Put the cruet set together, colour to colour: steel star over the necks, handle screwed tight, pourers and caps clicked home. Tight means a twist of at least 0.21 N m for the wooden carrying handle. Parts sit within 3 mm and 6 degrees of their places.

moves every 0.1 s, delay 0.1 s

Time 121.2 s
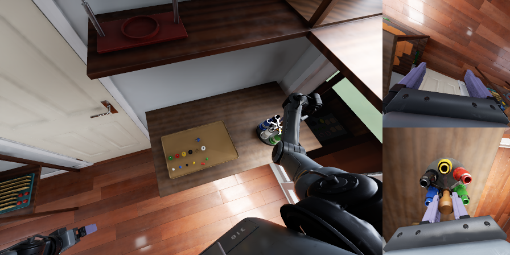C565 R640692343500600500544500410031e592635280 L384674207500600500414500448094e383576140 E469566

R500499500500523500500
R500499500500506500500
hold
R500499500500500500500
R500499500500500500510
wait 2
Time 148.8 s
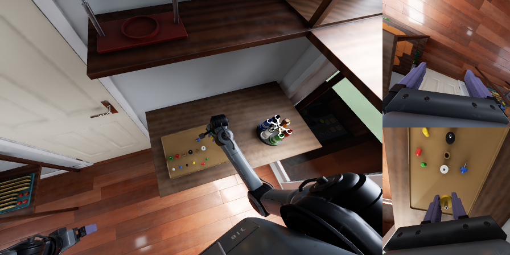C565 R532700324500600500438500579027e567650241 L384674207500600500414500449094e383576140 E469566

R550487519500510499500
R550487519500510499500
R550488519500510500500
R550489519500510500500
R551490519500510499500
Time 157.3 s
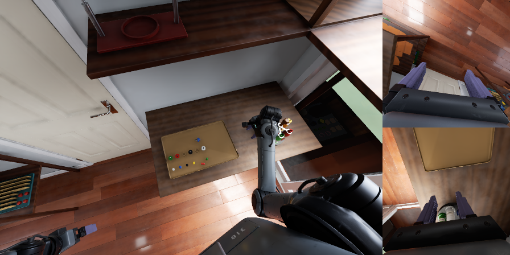C565 R581687324500600500466500594046e569650236 L384674207500600500414500449094e383576140 E469566

R448510488500490500500
R448509489500490501500
R448509489500491501500
R448510488500491500500
R448511488500491500500
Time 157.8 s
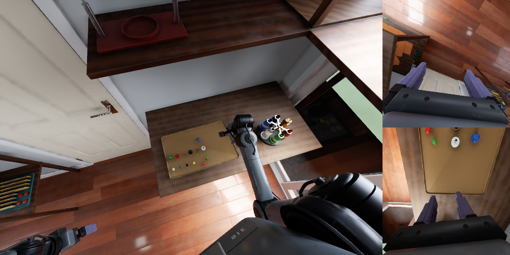C565 R552692317500600500450500587046e570649229 L384674207500600500414500448094e383576140 E469566

R447511489500491501500
R447511490500491501500
R448512489500491501500
R449513489500492501500
R448514490500492500500
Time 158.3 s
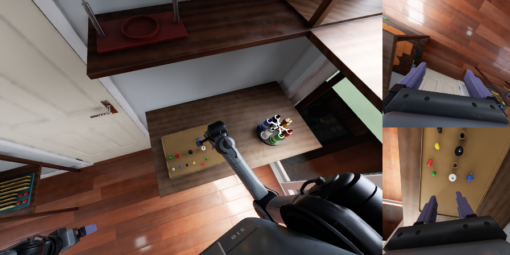C565 R523699311500600500436500577046e571650234 L384674207500600500414500449094e383576140 E469566

R448514491500492500500
R449515491500493501500
R449517490499493501500
R449518490500494501500
R451519490500494501500
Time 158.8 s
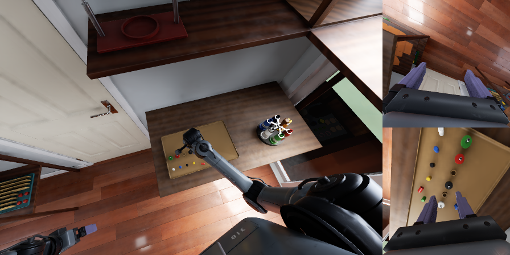C565 R495707305501600500426500567046e561650244 L384674207500600500414500449094e383576140 E469566

R456520491500494500500
R467520493500495500500
R479518495500496501500
R491514497
R497509499
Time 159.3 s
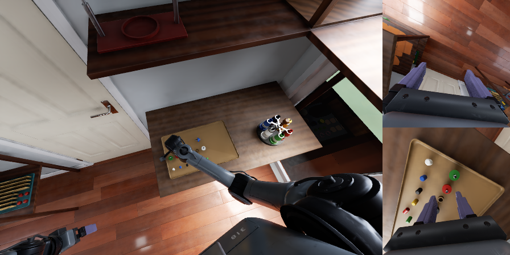C565 R474718301500600500419500559046e547648250 L384674207500600500414500449094e383576140 E469566

R501506501
hold
R500501500
hold
hold
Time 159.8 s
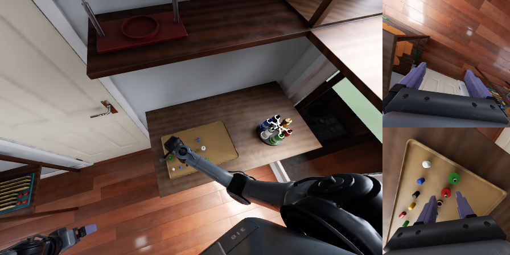C565 R473721301500600500419500559046e546648250 L384674207500600500414500449094e383576140 E469566

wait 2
R501505500
R501512499
R500519499
R499523500
R500519500e496498506
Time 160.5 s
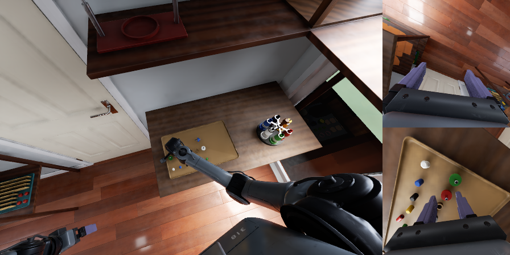C565 R473726301500600500419500559046e545647250 L384674207500600500414500448094e383576140 E469566

R500512500
R501506500
hold
hold
R500500500500499500460
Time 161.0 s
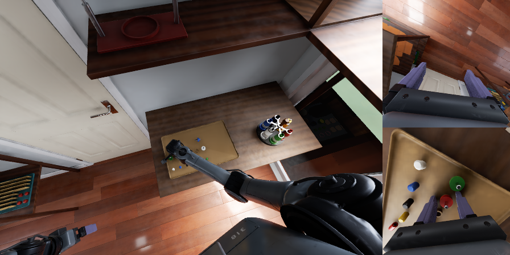C565 R473732301500600500419500559046e543647252 L384674207500600500414500449094e383576140 E469566

R500500500500499500460
R500500500500500500460
hold
R500500500500500500465
hold
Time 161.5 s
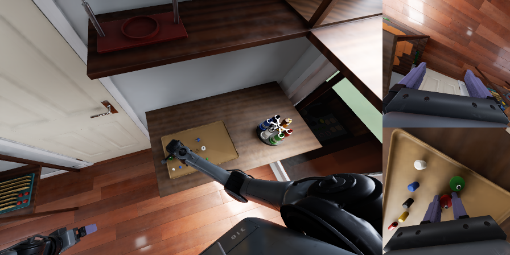C565 R473732301500600500419500558028e543647252 L384674207500600500414500449094e383576140 E469566

hold
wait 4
R500494500
R501487500500501500500
R506482501500502500500
R514479502500504499500
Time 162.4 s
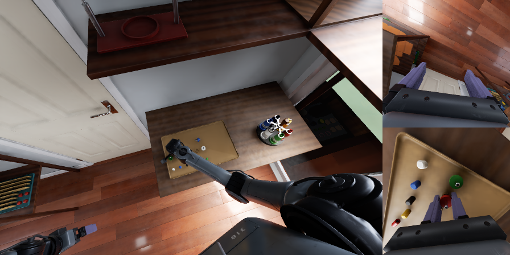C565 R474728301500600500419500559027e545647251 L384674207500600500414500449094e383576140 E469566

R529480505500506499500
R542482507500506500500
R550484507500507500500
R552485507500507500500
R553487507500508500500
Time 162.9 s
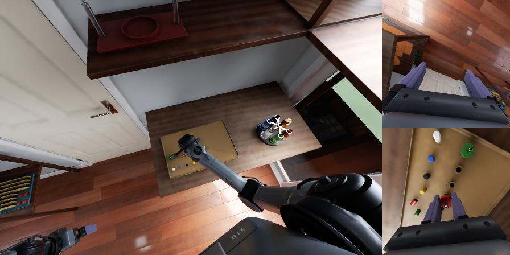C565 R494718304500600500427499568027e558650244 L384674207500600500414500449094e383576140 E469566

R553488507500509499500
R553489507500509499500
R553489508500509500500
R553490508499510500500
R553490508500510499500
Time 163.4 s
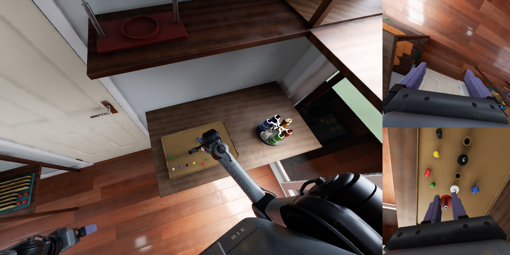C565 R523711308499600500439499579027e570650231 L384674207500600500414500449094e383576140 E469566

R553490508500510499500
R554490508500510499500
R553490509500511500500
R553491508500511500500
R553491508500511499500
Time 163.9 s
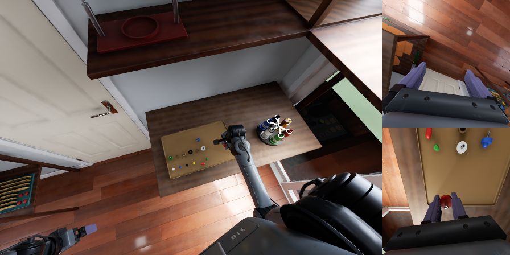C565 R553706312499600500456500590027e568649223 L384674207500600500414500449094e383576140 E469566

R553491509500511499500
R553490509500511499500e490502511
R552491509500510500500e492503515
R553491509500510500500e498503519
R554491509500511499500e503502522
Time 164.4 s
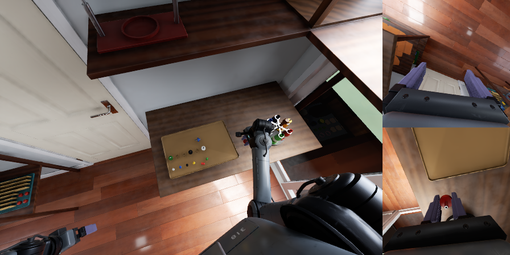C565 R582701316499600500475500597027e563649227 L384674207500600500414500449094e383576140 E469566

R554491508500511499500
R553491508500510500500
R553491509500509500500
R553491509500509499500
R554491509500509499500
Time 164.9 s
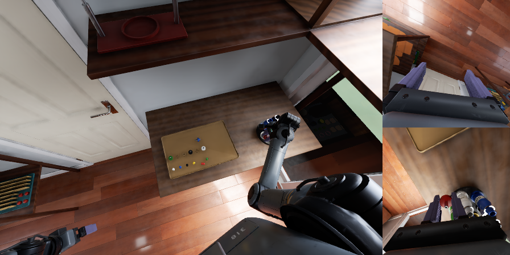C565 R612696321499600500494500600027e566650241 L384674207500600500414500449094e383576140 E469566

R554491509500509499500
R553492511500508499500
R552494513500508500500
R550496517500507500500
R546499519500507499500
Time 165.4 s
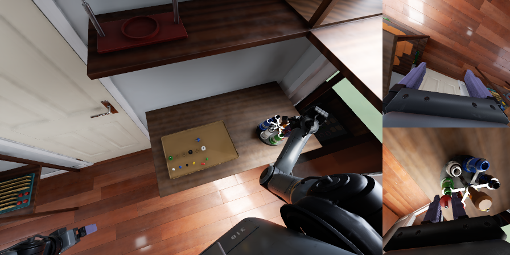C565 R641692327499600500511500599027e581647257 L384674207500600500414500449094e383576140 E469566

R534505518500506499500
R520511513500505499500
R508512507
R502509502
R500506500501500500500
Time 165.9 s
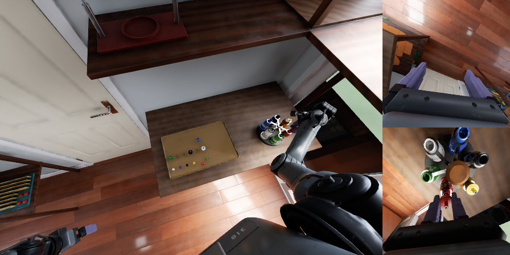C565 R654696334500600500519500598027e592640268 L384674207500600500414500449094e383576140 E469566

R499503500
hold
hold
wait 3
R500502500
R500504500
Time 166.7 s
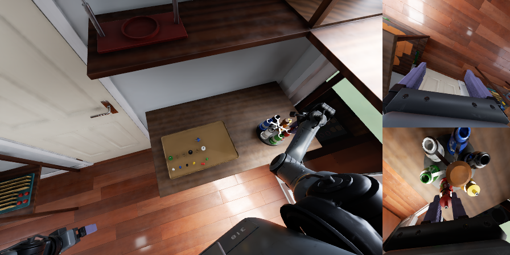C565 R654697334500600500519500598027e591641268 L384674207500600500414500449094e383576140 E469566

R500505500
R500505500
R500506500
R500506500
R500505500
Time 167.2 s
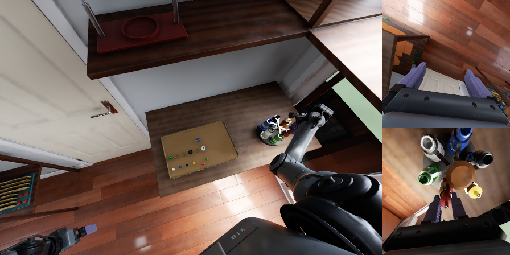C565 R654700334500600500519500598027e591641269 L384674207500600500414500449094e383576140 E469566

R500503500
R500502500
R500501500
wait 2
R499504499
R497508497
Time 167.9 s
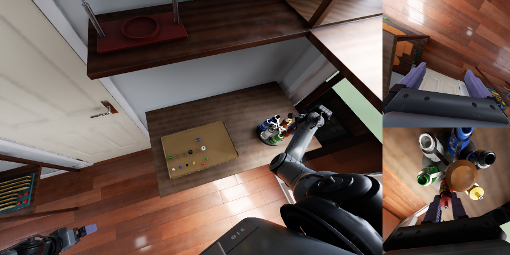C565 R654701334500600500519500598027e591641269 L384674207500600500414500449094e383576140 E469566

R495513495
R494517494
R494518493
R493518493
R494515494
R496510496
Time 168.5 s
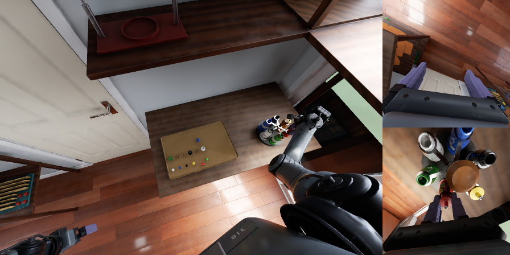C566 R656705332501600501518498598027e593645266 L389678203500600500415500447094e387580135 E469566

R498505498
R500499500
R500495500
R501493501
R501495501
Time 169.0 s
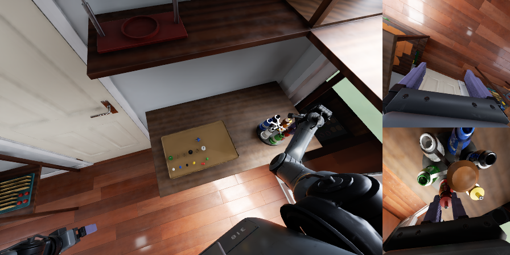C565 R654700333500600501519499598027e591641269 L384674207500600500414500448094e383576140 E469566

R500497500
hold
hold
R501501500
R501504500
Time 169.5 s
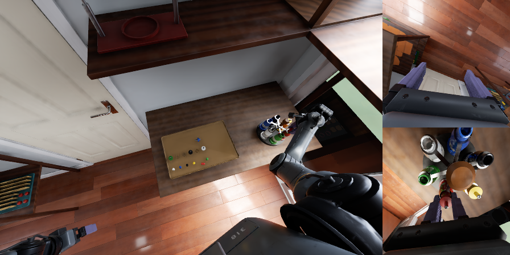C565 R654700334500600501519499598027e591641269 L384674207500600500414500449094e383576140 E469566

R501504500
R500503500500500500512
hold
hold
hold
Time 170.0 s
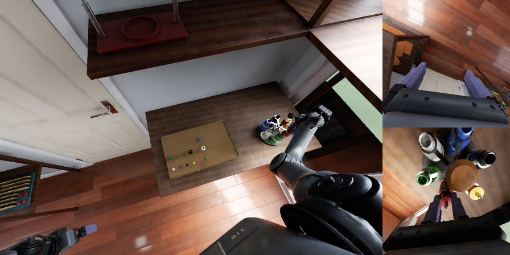C565 R654701334500600500519500598027e591640269 L384674207500600500414500449094e383576140 E469566

hold
hold
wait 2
R500495500
R499488499500499500507
R495478496500497500500
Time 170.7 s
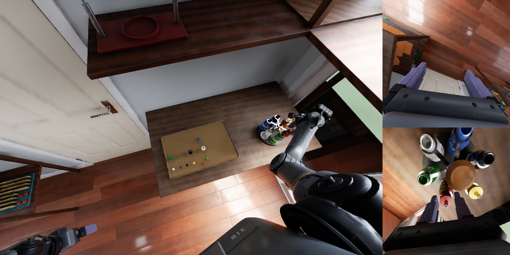C565 R654699334500600500519500598039e591641269 L384674207500600500414500449094e383576140 E469566

R489470491500495500500
R477471484499493500500
R465477479499492500500
R455486479500492501500
R451493482500492501500
